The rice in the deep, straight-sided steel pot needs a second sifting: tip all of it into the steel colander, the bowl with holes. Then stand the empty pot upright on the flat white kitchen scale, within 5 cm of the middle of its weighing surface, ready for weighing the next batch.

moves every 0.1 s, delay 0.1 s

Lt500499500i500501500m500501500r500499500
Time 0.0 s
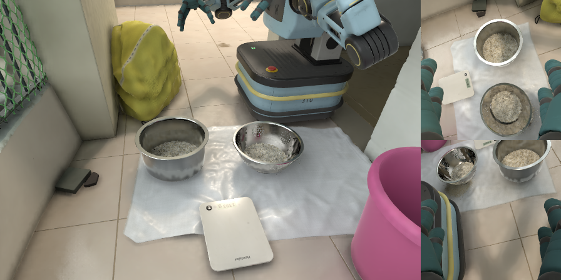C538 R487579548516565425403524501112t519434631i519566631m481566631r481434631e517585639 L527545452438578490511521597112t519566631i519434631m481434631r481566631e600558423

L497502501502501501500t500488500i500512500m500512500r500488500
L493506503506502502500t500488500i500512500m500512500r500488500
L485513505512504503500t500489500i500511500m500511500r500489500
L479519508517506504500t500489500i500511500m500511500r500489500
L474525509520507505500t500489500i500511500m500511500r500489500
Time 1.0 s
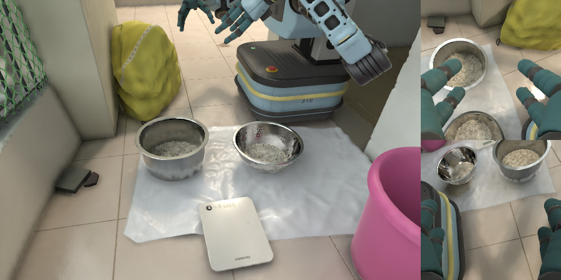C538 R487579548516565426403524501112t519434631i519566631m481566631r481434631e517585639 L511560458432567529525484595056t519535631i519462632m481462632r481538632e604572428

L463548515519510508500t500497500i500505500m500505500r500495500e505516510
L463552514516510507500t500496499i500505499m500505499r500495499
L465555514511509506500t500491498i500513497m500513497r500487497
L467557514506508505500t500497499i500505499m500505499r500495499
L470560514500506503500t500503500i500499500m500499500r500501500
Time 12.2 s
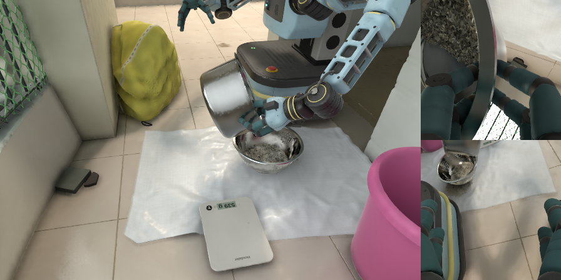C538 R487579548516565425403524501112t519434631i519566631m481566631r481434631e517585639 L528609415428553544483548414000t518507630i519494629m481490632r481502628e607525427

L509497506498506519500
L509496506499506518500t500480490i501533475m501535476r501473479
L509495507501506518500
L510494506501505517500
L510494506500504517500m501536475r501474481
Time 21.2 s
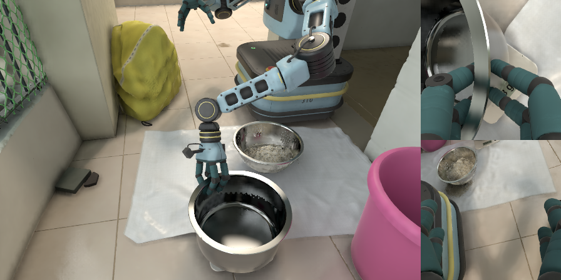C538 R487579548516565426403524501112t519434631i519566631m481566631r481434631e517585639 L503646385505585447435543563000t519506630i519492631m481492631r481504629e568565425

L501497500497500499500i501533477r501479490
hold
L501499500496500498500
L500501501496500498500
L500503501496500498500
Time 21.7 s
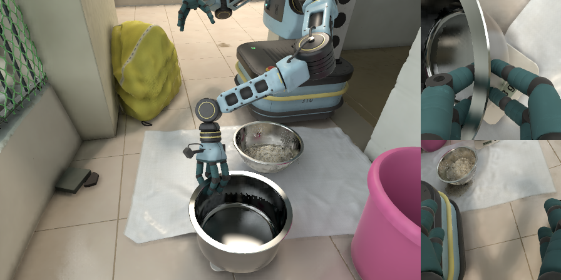C538 R487579548516565426403524501112t519434631i519566631m481566631r481434631e517585639 L503647384505584445435544562000t519506630i519492631m481492631r481504629e568566425

L500504501
L500505501
L500505500
L500504500498500499500
L500504500
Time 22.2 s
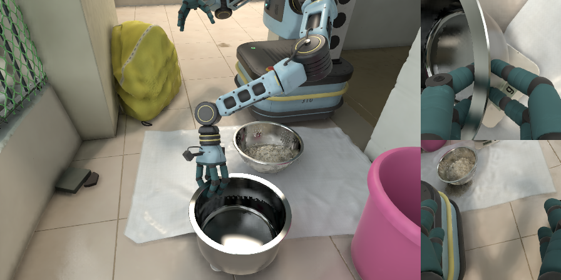C538 R487579548516565426403524501112t519434631i519566631m481566631r481434631e517585639 L503649384506583444436546561000t519505630i519492631m481492631r481504628e567567426

L500505500t499479487i501533476
L500498500
hold
hold
hold
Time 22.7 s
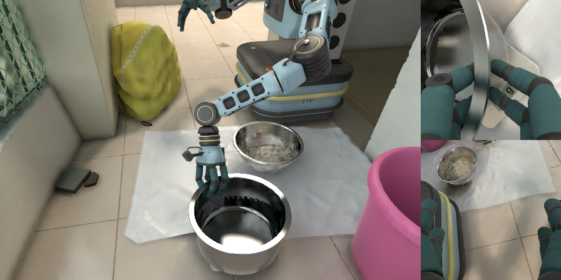C538 R487579548516565426403524501112t519434631i519566631m481566631r481434631e517585639 L503650384506582444436546561000t519505630i519492631m481492631r481504628e566568426

hold
hold
L501499500
L501501500500500500500t499484491i501527483m500532476r500484493
Lt500494498i500510496m500512494r500495498
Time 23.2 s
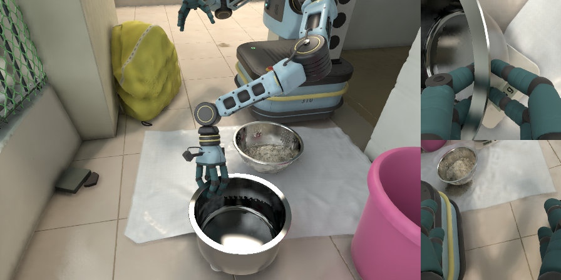C538 R487579548516565426403524501112t519434631i519566631m481566631r481434631e517585639 L503650384506583444436546561000t519505630i519492631m481492631r481504628e566568426

Lt500501500i500499500m500499500r500501500
L500501500t500503500i500497500m500497500r500503501
Lt500505500i500496499m500496499r500505501
Lt500518501i500485499m500485499r500520502
Lt500523501i500475498m500476498r500532501
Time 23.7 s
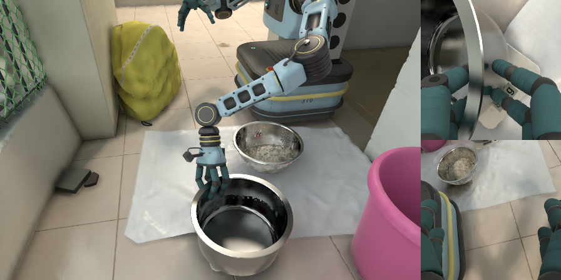C538 R487579548516565425403524501112t519434631i519566631m481566631r481434631e517585639 L503650384506583444436546561007t519510630i519486632m481486632r481508629e566568426

L500499501499500500500t500519501i500480499m500476498r500522501
Li500490499m500489499r500511500
Li500499500m500499500
L500498500
L499493501m500503501
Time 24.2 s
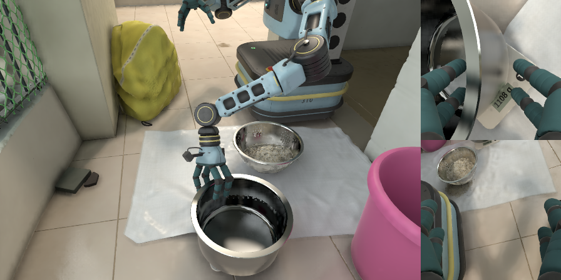C538 R487579548516565425403524501112t519434631i519566631m481566631r481434631e517585639 L503650384506582444436546561049t519532631i519467631m481465630r481532631e566568426

L498485503
L496474506
L495464507
L493457509
L493452511
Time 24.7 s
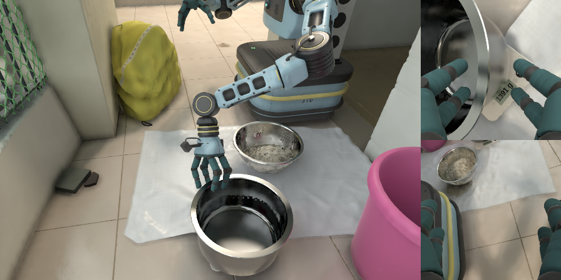C538 R487579548516565425403524501112t519434631i519566631m481566631r481434631e517585639 L502641386505582443436546561048t519532631i519467631m481468631r481532631e568565425

L492452517
L492454522
L492461528
L493468530
L495479523
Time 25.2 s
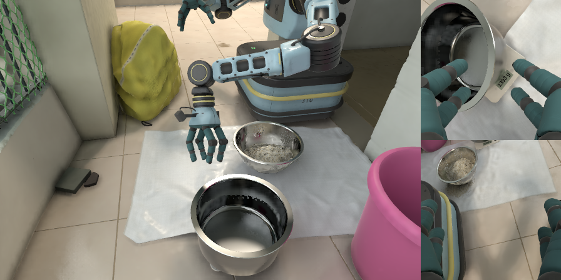C538 R487579548516565425403524501112t519434631i519566631m481566631r481434631e517585639 L498621396505582443436546561048t519532631i519468631m481468631r481532631e570559423

hold
hold
hold
hold
hold
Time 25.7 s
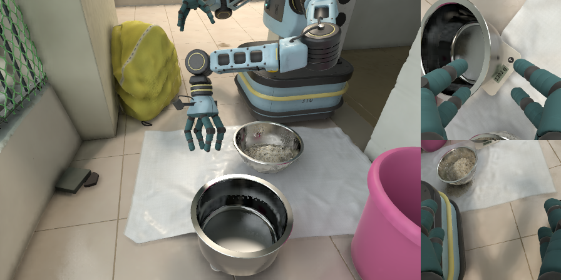C538 R487579548516565425403524501112t519434631i519566631m481566631r481434631e517585639 L497619399506582443436546561048t519532631i519468631m481468631r481532631e569559423

hold
hold
hold
hold
hold
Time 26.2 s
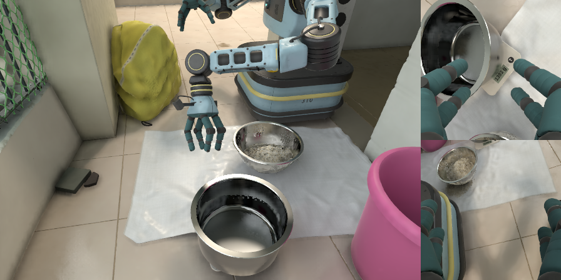C538 R487579548516565425403524501112t519434631i519566631m481566631r481434631e517585639 L497619399506582444436546561048t519532631i519468631m481468631r481532631e569559423

done
